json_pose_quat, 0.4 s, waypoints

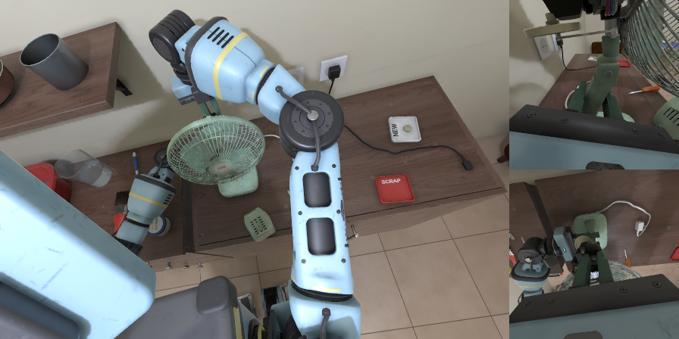R 589 -172 303, -10 1 -99, 1 -100 -1, 14. L 557 -174 144, -9 -99 -13, -97 12 -23, 29. Base. Camera 170 -266 786, 42 6 -91, -26 -95 -18
{"right": {"position": [0.589, -0.172, 0.303], "rotation": [0.007, -0.999, -0.008, 0.052], "gripper": 0.014}, "left": {"position": [0.557, -0.174, 0.144], "rotation": [0.431, 0.439, -0.612, 0.497], "gripper": 0.029}, "base": [0.000, 0.000, 0.000]}

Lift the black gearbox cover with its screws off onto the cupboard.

{"right": {"position": [0.588, -0.173, 0.298], "rotation": [0.004, -0.998, -0.008, 0.056], "gripper": 0.008}, "left": {"position": [0.556, -0.174, 0.143], "rotation": [0.433, 0.441, -0.611, 0.495], "gripper": 0.020}}
